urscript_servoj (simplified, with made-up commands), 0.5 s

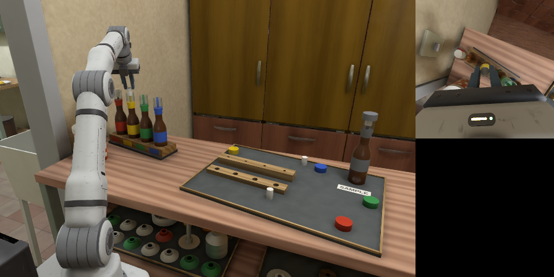R joints -26 29 48 0 80 0, 659 294 1406, 35 18 -92, 44 -90 0, 20. Torso joints 590. Base. Camera -334 -500 1662, 85 37 -38, 39 -92 -1
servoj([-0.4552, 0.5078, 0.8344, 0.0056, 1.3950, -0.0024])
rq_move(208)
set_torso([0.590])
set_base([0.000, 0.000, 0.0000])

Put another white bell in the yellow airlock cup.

servoj([-0.4555, 0.4948, 0.8877, 0.0055, 1.3544, -0.0023])
rq_move(219)
set_base([0.000, 0.000, -0.0001])
